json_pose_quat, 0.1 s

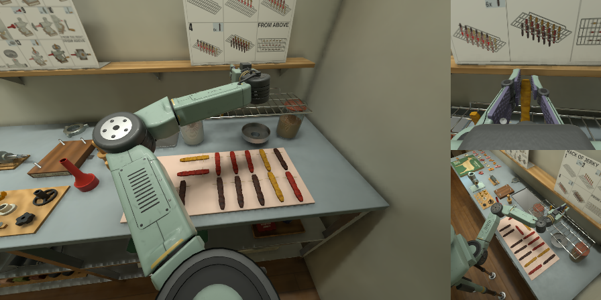R 908 -127 289, 99 10 -8, 9 -100 -3, 19. Base. Head -6 43. Camera 239 -9 476, 73 -8 -68, -11 -99 0
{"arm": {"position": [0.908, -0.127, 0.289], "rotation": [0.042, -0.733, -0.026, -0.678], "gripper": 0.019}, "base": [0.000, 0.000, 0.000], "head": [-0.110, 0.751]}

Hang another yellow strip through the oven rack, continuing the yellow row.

{"arm": {"position": [0.908, -0.127, 0.253], "rotation": [0.040, -0.776, -0.023, -0.629], "gripper": 0.011}}
